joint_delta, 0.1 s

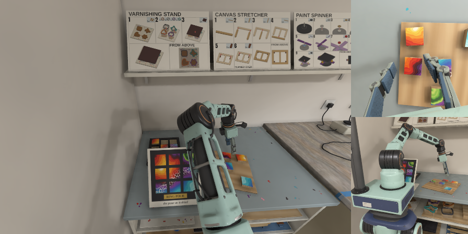R joints -10 62 -55 74 38 57 49, 601 -279 979, 0 -29 -96, -100 1 0, 68. Torso joints 426. Base. Camera 10 127 1585, 85 -8 -52, -9 -100 0

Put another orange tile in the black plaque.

R549520490470507524542500 B500500500
